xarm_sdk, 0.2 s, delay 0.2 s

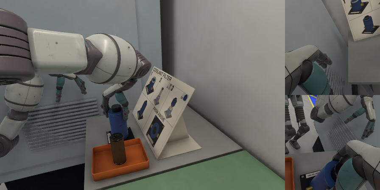R 710 -390 122, -1 -1 -100, -33 94 -1, 70, tips 23 12 153, 31 102 154, 6 103 154. L 642 -74 161, 0 0 -100, -100 0 0, 119, tips 21 14 152, 30 -130 154, 6 -130 154. Base. Camera 332 -1001 481, 62 70 -36, 73 -68 -7
right.set_servo_cartesian([709.8, -389.6, 121.8, -179.5, -0.5, -160.9])
right.set_gripper_position(500)
right.move_thumb(22.7, 11.9, 153.3)
right.move_index(31.2, 101.9, 154.5)
right.move_middle(6.1, 102.7, 154.5)
left.set_servo_cartesian([642.2, -74.2, 161.2, -179.9, -0.1, -90.0])
left.set_gripper_position(850)
left.move_thumb(21.4, 13.5, 151.9)
left.move_index(29.9, -129.6, 153.6)
left.move_middle(5.8, -130.1, 154.5)
base.move(0.0, 0.0, 0.0)

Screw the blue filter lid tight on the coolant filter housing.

right.set_servo_cartesian([710.5, -387.2, 121.7, -179.8, 0.0, -196.4])
right.set_gripper_position(395)
right.move_thumb(22.2, 41.5, 149.3)
right.move_index(29.1, 83.9, 152.4)
right.move_middle(6.3, 93.0, 153.2)
left.set_servo_cartesian([642.6, -73.3, 160.9, -179.9, 0.0, -90.0])
base.move(0.2, 0.0, 0.0)
